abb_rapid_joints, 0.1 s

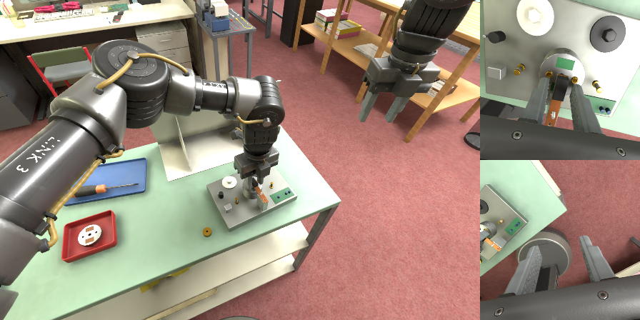R joints 129 29 -128 94 -71 32 -31, 556 -290 321, 0 0 -100, 0 -100 0, 50. L joints 94 -8 -113 73 -68 11 22, 528 -27 92, 0 0 -100, 49 -87 -1, 28. Torso joints 718. Base. Camera 128 2 651, 65 2 -76, 3 -100 0
T_ROB_R: MoveAbsJ [128.9,28.8,-128.4,93.6,-70.7,32.4,-31.1], vmax, fine, tool0;
T_ROB_R: g_MoveTo 49.7;
T_ROB_L: MoveAbsJ [93.8,-8.2,-113.2,72.9,-68.5,10.7,21.7], vmax, fine, tool0;
T_ROB_L: g_MoveTo 28.1;
Set_torso [717.7];
Set_base [0.0,0.0,0.0];

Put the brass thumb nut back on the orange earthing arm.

T_ROB_R: MoveAbsJ [128.9,28.8,-128.3,93.6,-70.7,32.3,-31.0], vmax, fine, tool0;
T_ROB_L: MoveAbsJ [95.1,-7.3,-111.9,74.6,-69.6,11.0,23.3], vmax, fine, tool0;
Set_base [-0.1,0.0,0.0];
